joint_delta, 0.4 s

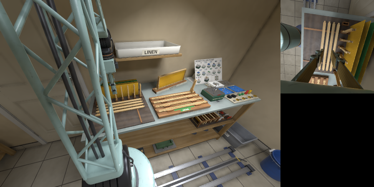R joints 94 8 127 -2 46 -91, -12 -497 218, -3 0 -100, -2 -100 0, 34. Torso joints 35. Base. Head -106 37. Camera -44 126 629, -22 -77 -60, -96 27 0

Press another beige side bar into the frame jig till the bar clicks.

R422549432524519561500 B500500500
